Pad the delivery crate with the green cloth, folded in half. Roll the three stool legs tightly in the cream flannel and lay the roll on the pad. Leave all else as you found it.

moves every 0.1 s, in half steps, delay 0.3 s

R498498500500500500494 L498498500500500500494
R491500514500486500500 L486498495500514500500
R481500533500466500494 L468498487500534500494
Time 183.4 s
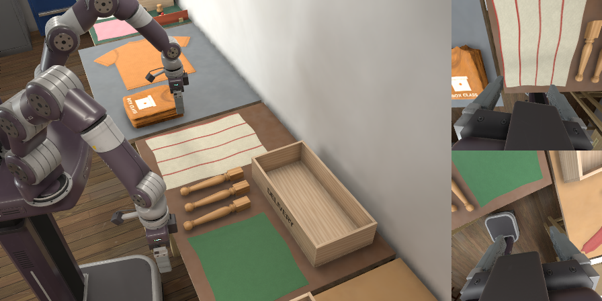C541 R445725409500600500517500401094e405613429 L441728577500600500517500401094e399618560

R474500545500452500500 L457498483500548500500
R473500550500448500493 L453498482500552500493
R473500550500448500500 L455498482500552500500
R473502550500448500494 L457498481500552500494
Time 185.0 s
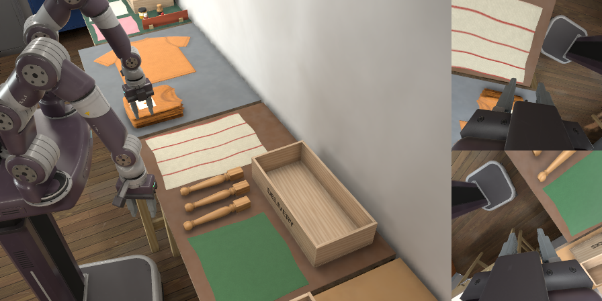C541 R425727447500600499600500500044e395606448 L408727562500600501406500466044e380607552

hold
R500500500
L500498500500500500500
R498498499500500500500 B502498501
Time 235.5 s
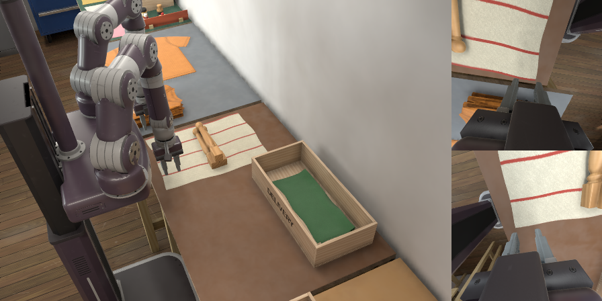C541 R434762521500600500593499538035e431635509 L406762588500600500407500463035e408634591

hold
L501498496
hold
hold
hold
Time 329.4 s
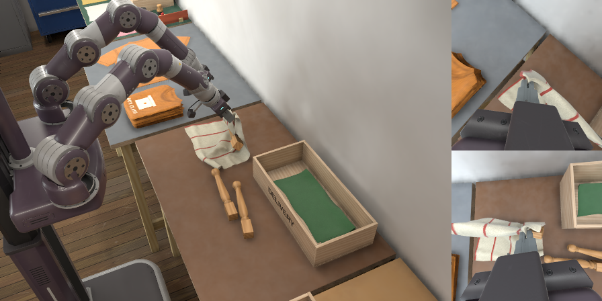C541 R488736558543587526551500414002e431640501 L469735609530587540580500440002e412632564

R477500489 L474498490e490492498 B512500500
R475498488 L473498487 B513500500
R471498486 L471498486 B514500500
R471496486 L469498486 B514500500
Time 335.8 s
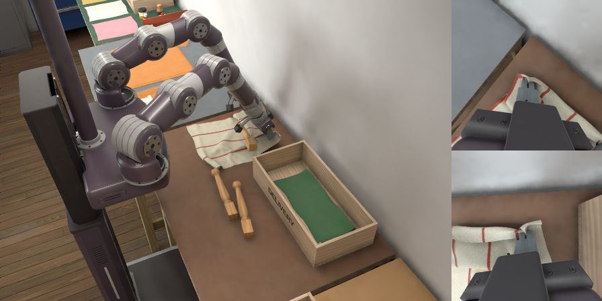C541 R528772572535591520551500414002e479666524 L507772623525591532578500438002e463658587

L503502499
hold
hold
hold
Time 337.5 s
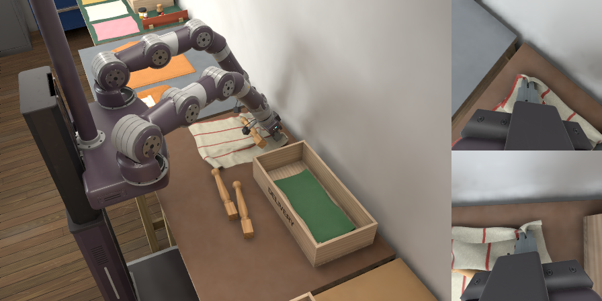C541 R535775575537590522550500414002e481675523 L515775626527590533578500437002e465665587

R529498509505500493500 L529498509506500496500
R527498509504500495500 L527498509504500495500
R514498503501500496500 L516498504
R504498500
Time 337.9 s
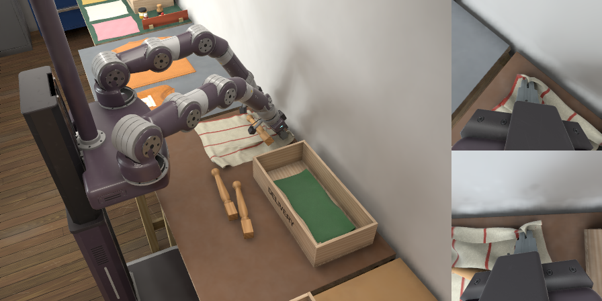C541 R542775578540588524551500414002e482682521 L521775629529588537578501438002e466670586

R499498497501500498500
hold
R497496497
hold
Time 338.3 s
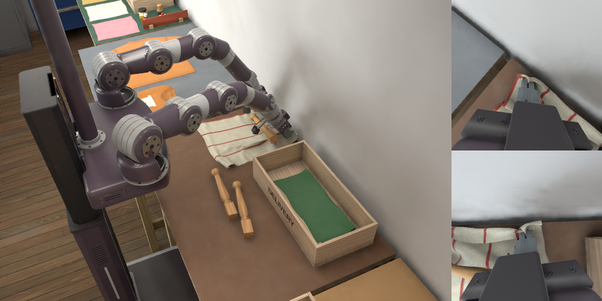C541 R544775578542587524551500414002e482685521 L524775630530588538578500437002e466672586

hold
R497498497500500500510 L497496497500500500510
hold
hold
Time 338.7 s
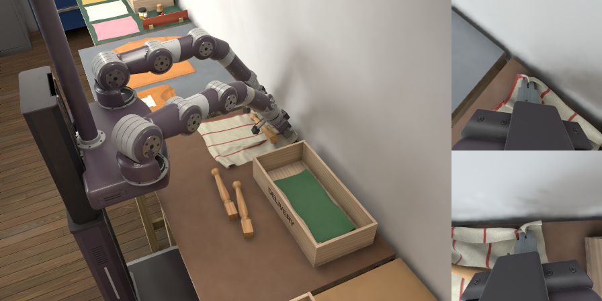C541 R544775578542587525551500414002e482685521 L524775629530588538578500437002e466672586

hold
hold
hold
hold
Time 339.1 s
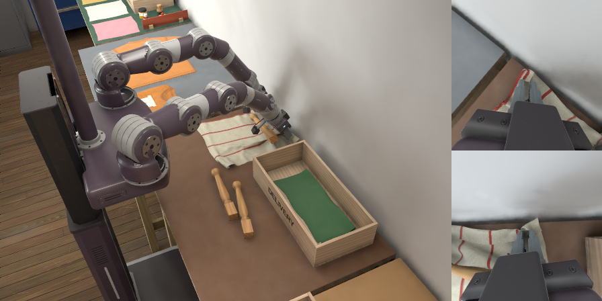C541 R544775579542587524551500414012e482685521 L524775629530588537578500437012e466672586

hold
hold
hold
hold
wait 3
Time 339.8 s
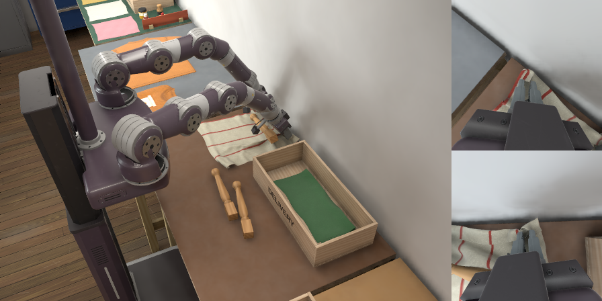C541 R544775579542587524551500414012e482685521 L524775629530588537578500437012e466672586

hold
hold
hold
hold
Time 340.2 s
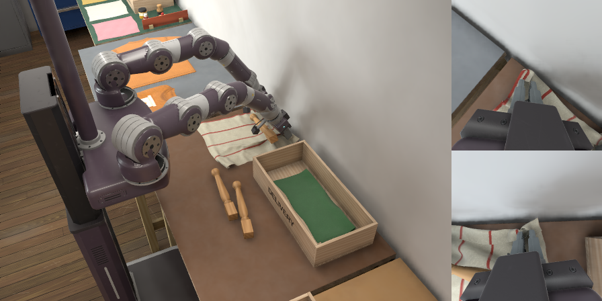C541 R544775579542587524551500414012e482685521 L524775629530588537578500437012e466672586

hold
hold
hold
hold
hold
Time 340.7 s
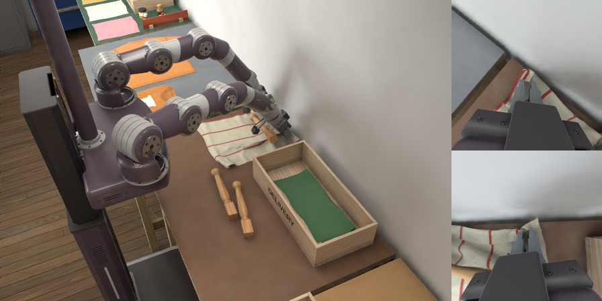C541 R544775579542587524551500414012e482685521 L524775629530588537578500437012e466672586

hold
hold
hold
hold
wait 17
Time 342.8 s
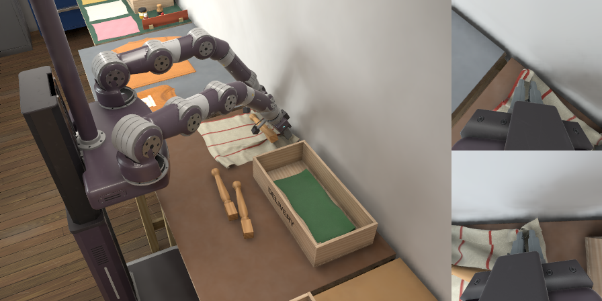C541 R544775579542587524551500414012e482685521 L524775629530588537578500437012e466672586

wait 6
R497496497500500500511 L497498497502500501511
hold
R499496497 L497496497
R501490498 L499488497
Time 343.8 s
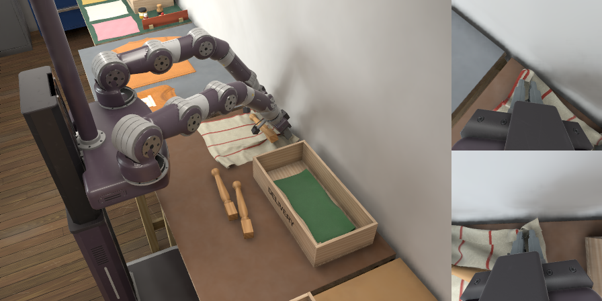C541 R544775579542587524551500414018e482685521 L524775630530588538578500437013e466672585

R503480497 L501480498
R501466496 L501466498
R495452496 L497452497
R491438494500498500500 L490438494
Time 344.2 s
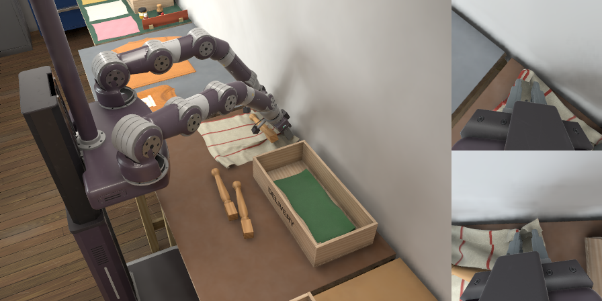C541 R544774579542587524551500414023e482684521 L524774630530588538578500437023e466670585

R486428492500496500504 L484428491500500500503
R480436490496488500500 L472434489
R476452490490478503506 L460448486
R471470491486468503500 L450464484501498498500
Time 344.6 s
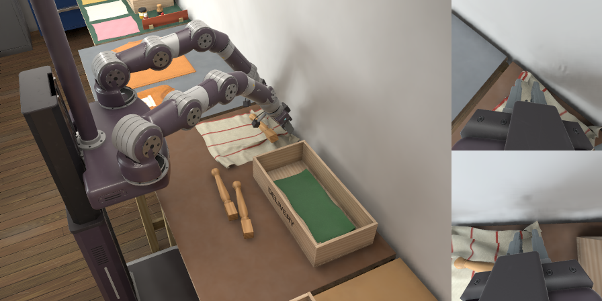C541 R544764578542587525551500414024e482669521 L523763629530587538578500437025e465658585

R468484489481460503505 L441476481503498499500
R466492489479454504500 L435482478
R466492489481452505505 L434484478500500500503
R466492489481452503500e501494496 L434486478501500498500e482462501
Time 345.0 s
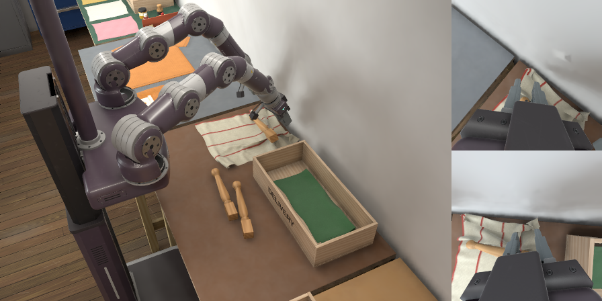C541 R539755577536590526567494426038e481659521 L515753627531587539578500438026e461645584

R464492488481454503506e496490499 L434486478
R467492487481454503500e497492503 L435488478
R467494487480454503505e497494503 L436486481502500501503
R467494487480452503500 L435484480503500499500
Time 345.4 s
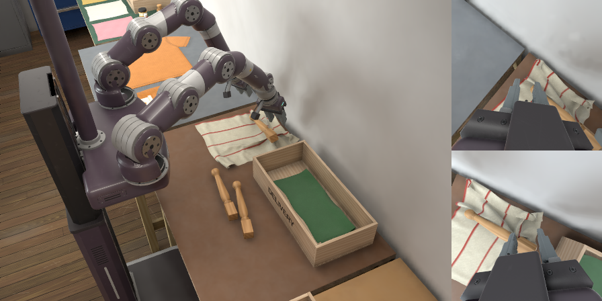C541 R532753575525594523588487455049e481655520 L502750623532586540578500438029e457636584

R468492487481452503505 L435482480
R469492486481454505500 L436484481
R469492486481454503506 L437486479502500501503
R469492486481454503500 L437486479
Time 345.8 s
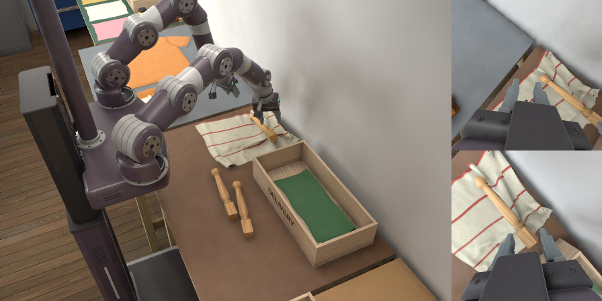C541 R525752573516597516598485491059e479653521 L488747619533585540578500437032e452630584

R469492486481456503500 L440484483
R478492489487470501500 L460488488501500498500
L483496493
hold
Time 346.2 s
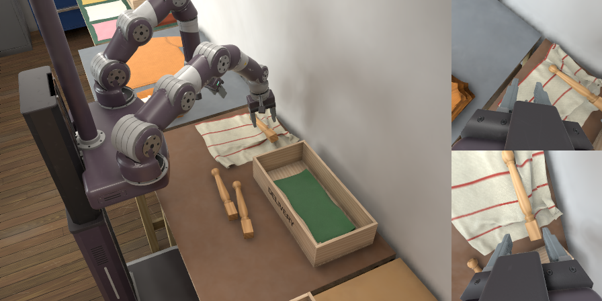C541 R518751570509599507596489527065e477652522 L475743615533585541578500437035e447625584

R501500498499500502500
hold
hold
hold
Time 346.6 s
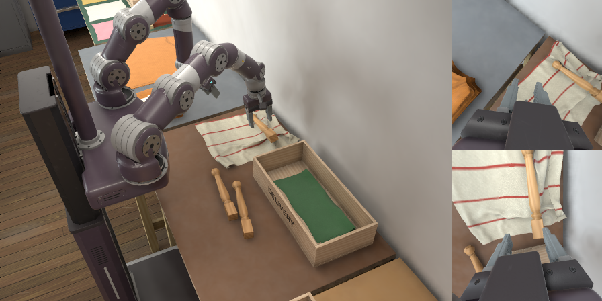C541 R516750570508600503593491536065e477652523 L472743614534585541578499437035e446625585

hold
hold
R497498497
hold
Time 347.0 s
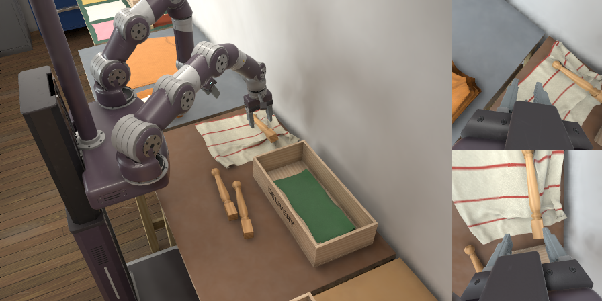C541 R516750570508600503593492536065e477652523 L472743614534585541578500437035e446625585

hold
R506502496501500496500 L511514466501516503493
R511506494 L525532432499534502485
R514508493501500496500 L530538419499542502500
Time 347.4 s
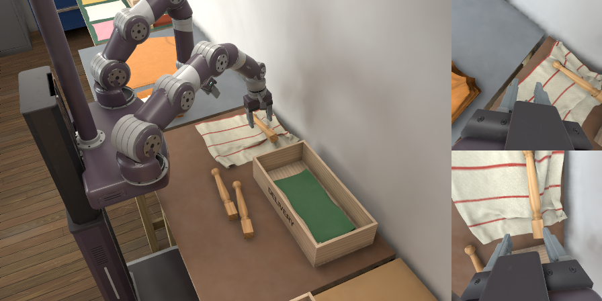C541 R516750570508600503593492536065e477652523 L472743614534585541578500437035e446625585

R516508493502500494500 L531538418499544502492
R516508493502500494500 L529538417497542501500
R513508494502500494500 L528538419497542501496
R513508494502500494500 L526538418497544501500
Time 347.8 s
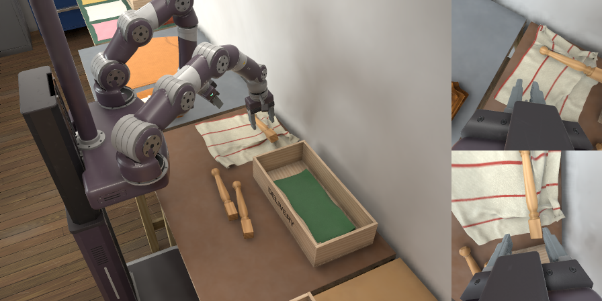C541 R519752569511599504592488536065e478653522 L478751599542586531558501418012e453632580

R514510493502500494500 L528538419497542501494
R513516494 L527540427497534501500
R512522498501500496500 L527542438500528500500
R511528500 L526544452500518500500
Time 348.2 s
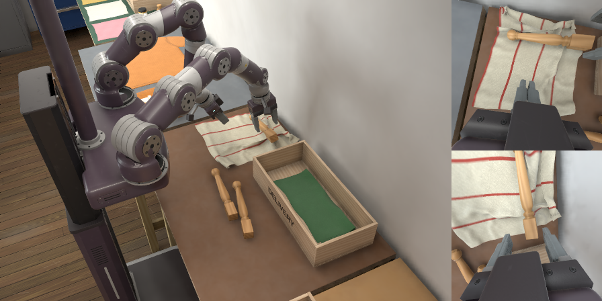C541 R522755568515599506592484536065e479655522 L485759582548586516530501405000e461640573

R509536499 L526546463498508499500
R508538501 L522544472
R506538502 L517540479
R506536502 L509534488
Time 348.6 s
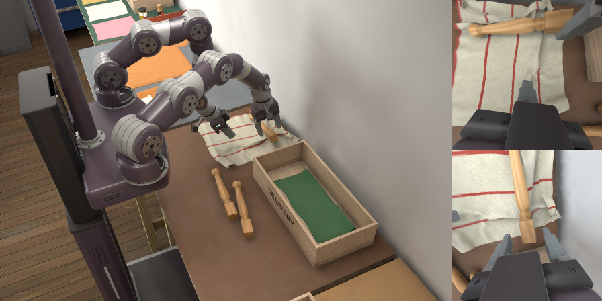C541 R525761568516599506592483536065e480661522 L491769571549587509517501401000e467650566

R504532501 L502526494
R500518500 L499512497
hold
R499498497
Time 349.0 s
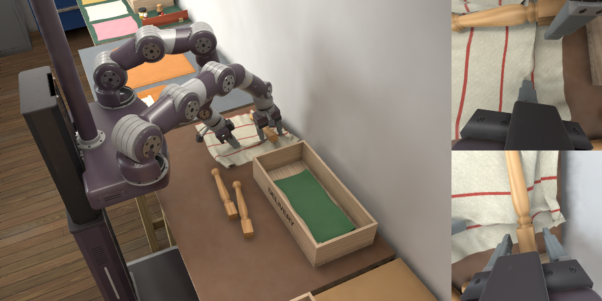C541 R526770569516599506592483536065e481671522 L493777569549587508517500401000e469658564

hold
hold
hold
L500500500
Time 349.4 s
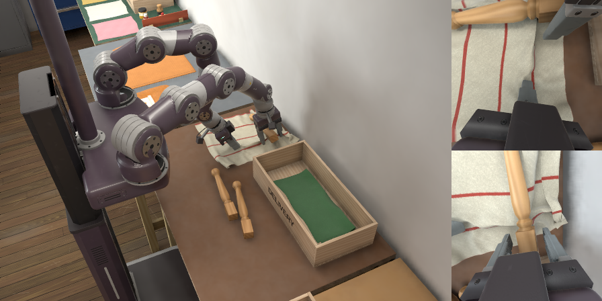C541 R527770569516598506592483536065e481672522 L493778569549587508517500401000e469658564

hold
L501498498
hold
hold
L498498499
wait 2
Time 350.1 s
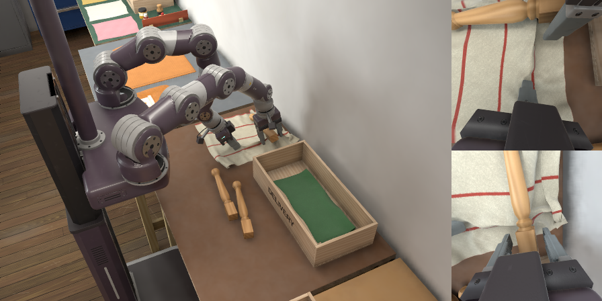C541 R527770569516598506592483536065e481672522 L494778569549587508517500401000e469659564

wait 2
R501498498500500500491 L499500497
R503498499500500500482 L499504497
L498504499
R502496501502500501491 L498506499
R504498501 L498508499
R504498500 L498510499
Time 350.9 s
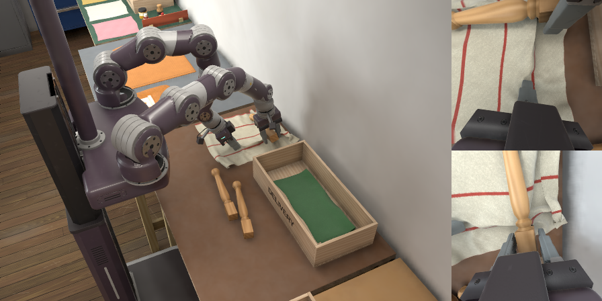C541 R527770569516598506592483536047e481672522 L494778569550586508517500401000e469659564

hold
hold
R500500500500500500462
hold
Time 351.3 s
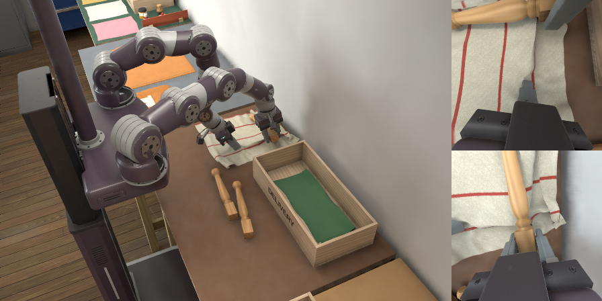C541 R528770569516599507592483536038e482673522 L494778569550586509517500401000e469659564

hold
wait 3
R499500502
R501500503
hold
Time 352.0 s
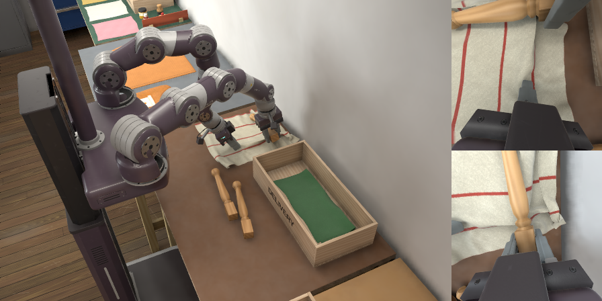C541 R528770569516599507592483536036e482674522 L494778569550586509517500401000e469659564

hold
hold
hold
R504490501
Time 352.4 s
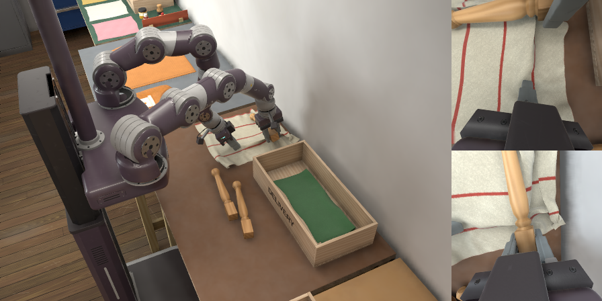C541 R528770570516599507592483536036e482674522 L494778569550586509517500401000e469659564

R507478503
R509472504
R511472504
R512472503
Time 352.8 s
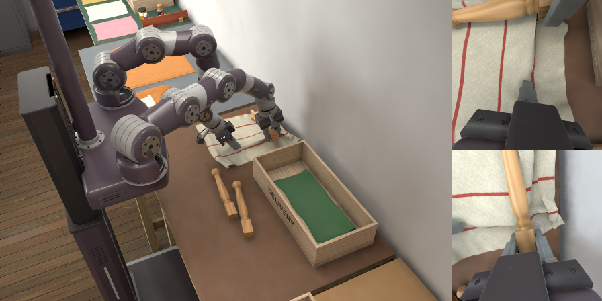C541 R529768570516599506592483536036e482674522 L494778569550586508517500401000e469659564

R512472503
R511472504501500498500
R510472506
R511472504
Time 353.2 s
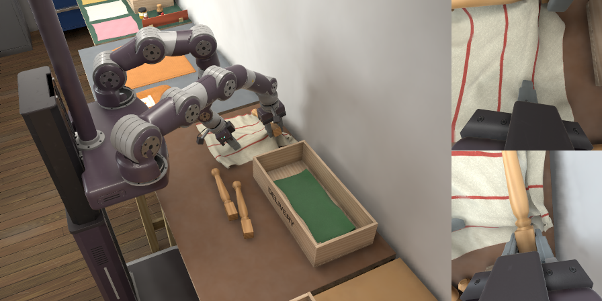C541 R531763570515599506592483536036e482672521 L494778569550586509517500401000e469659564

R508474501
R506476502
R506476502
R506478502
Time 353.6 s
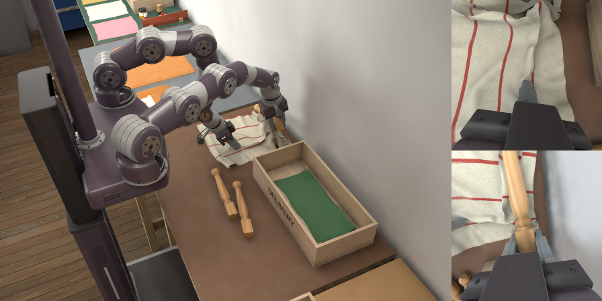C541 R533758571516598507592482536036e483670521 L494778569550586509517500401000e469659564

R506476502
R506476502
R506478500
R503488499
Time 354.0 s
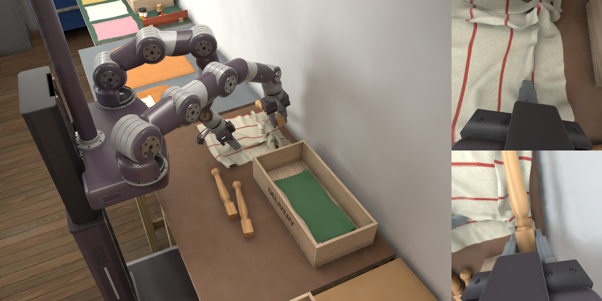C541 R534753572516598506592483536036e483668521 L494778569550586509517500401000e469659564

hold
hold
R495498496 L487486501
R491498490 L477462508499500502510
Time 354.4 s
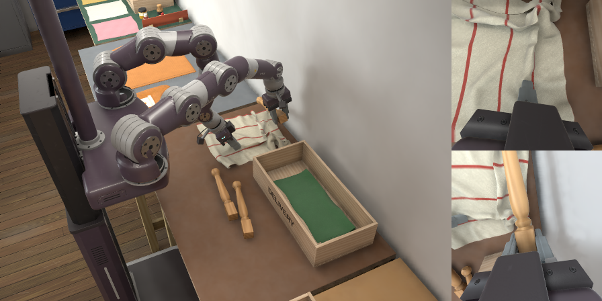C541 R535750572516598506592483536036e483668521 L494778569550586509517500401000e469659564

R486494481502500501500 L468446522500500504507
R478492474503500503500 L451446536498498510506
R468492466504500506500 L438448553496496516500
R464492460505500509500 L428450566496496520507
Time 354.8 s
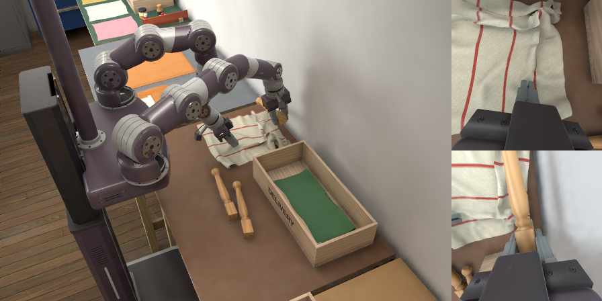C541 R534751571516598507592482536036e483662520 L490772571548587508517500401004e467652567

R462492455504500510500 L424450573497496523500
R460492454504500510500 L422452572497496523505
R454494449504500510500 L427458565497502523500
R446496446504498510500 L433466559500510522504
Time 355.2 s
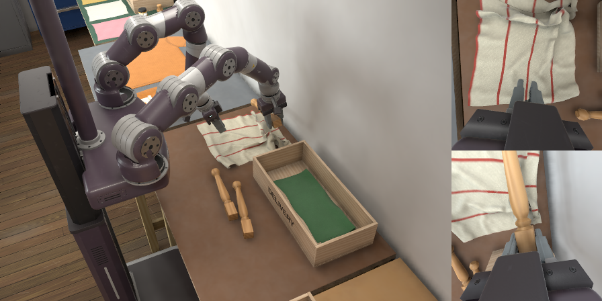C541 R527749563511599510592486535036e482649517 L475761585536593507519500402015e456638581

R437502442504498512500 L444472555501522520500
R430506438501498513500 L449480546501530520504
R423508435501498513500 L453488542503538519500
R421508434500498515500 L461492538504542517503
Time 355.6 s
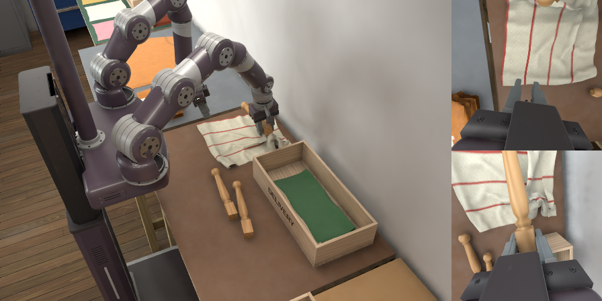C541 R516749552504599514593491536036e481639511 L461753598523597503511501401024e443628591

R435506446 L470494527503534514500
R457504463499500508500 L480494518503522510500
R466504471499500508500 L483496515501518507500
R467504474501498507500 L484496513501518507500
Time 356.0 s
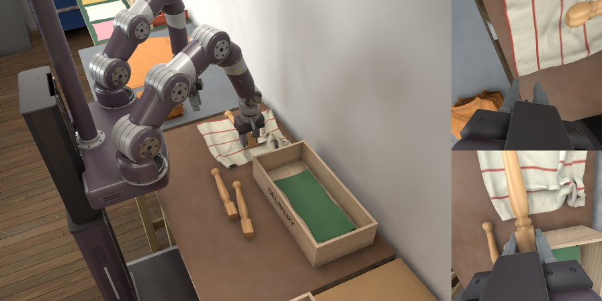C541 R501751539496599514593498537036e479632507 L453752606512599500484502401031e439626597

R465504473502498505500 L484496513501516507500e493500506
R464504466500500504500 L486496514501520507503e489502500
R458506453500500506500e499496487 L479492515503526508500e487498499
R458502449501500507500 L476488516503528508500
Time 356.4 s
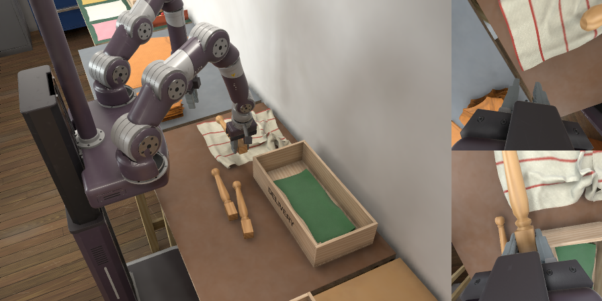C541 R494752533491599514593503537036e478630506 L450752609508600499472502404031e438626599

R456510437501498507500 L480498512502524505500
R458514423500498504500 L488502502501514503500
R468510434499500504500
R484504465499500502500
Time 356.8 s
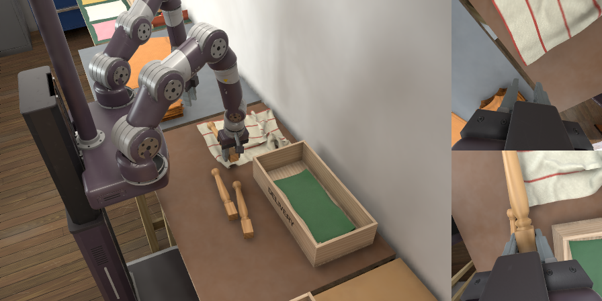C541 R485753522487598514592507538036e478630501 L447751612504600500455501411034e435625600

hold
hold
hold
L499498497
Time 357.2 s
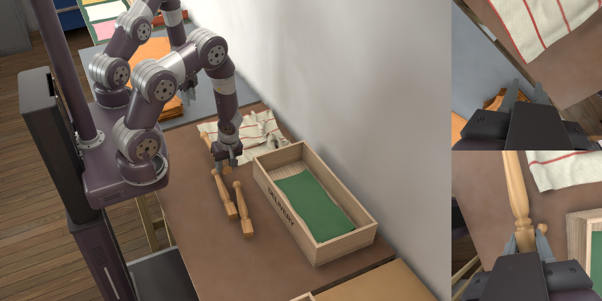C541 R481755514486598514592508538036e477630497 L446751612503600500453501412034e435625600

hold
R500496496
hold
hold
R497500492
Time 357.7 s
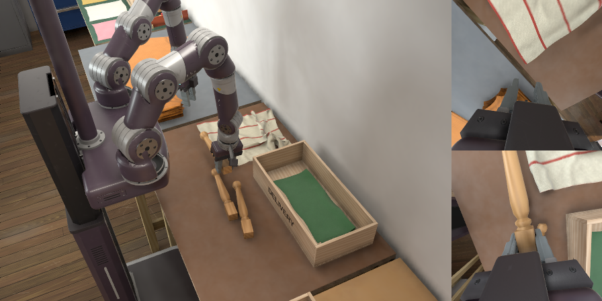C541 R481755514486598514592508538036e477630497 L446751612503600500453501412034e435625600

R492504460
R487510426499500502500
R485512408
R484514405497500501500
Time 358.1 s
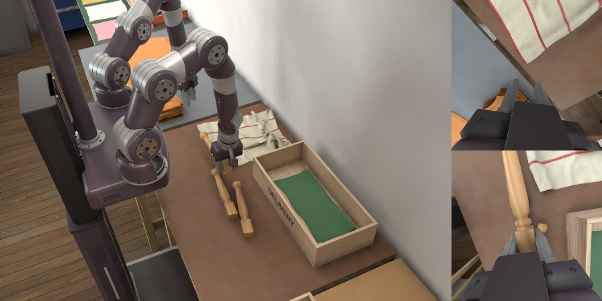C541 R481755513486598514592508538036e477630494 L446751612503600500453501412034e435625600

R483514407497500503500
R483514409e499514433
R482514409e490514429
R482516411497500501500e493516432
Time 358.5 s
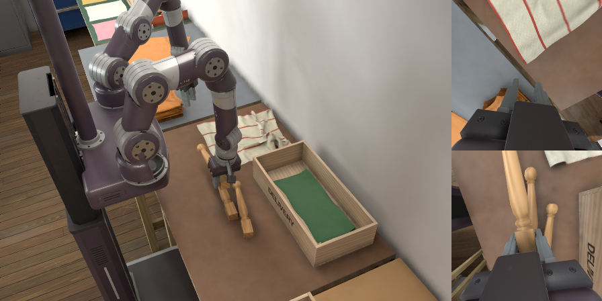C541 R478758494484598514592510538036e479633480 L446751612503600500453501412034e435625600

R484520421e497522443
R488528433497500501500e502530451
R490538449e501538464
R492544460e500544472
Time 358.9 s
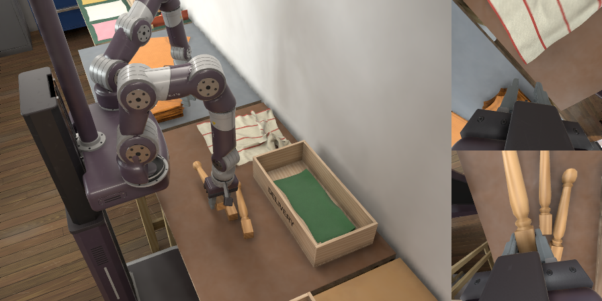C541 R474761475483598513592511538036e477637465 L446751612503600500453501411034e435625599

R495544470498500499500e503544477
R494540476
R495532485
R499524493
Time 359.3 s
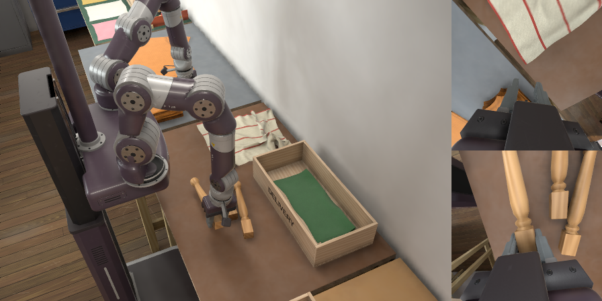C541 R473770465482598512592512538036e477646457 L447751612503600500453501412034e435626599

R501520498
R500516500
R499510497
hold
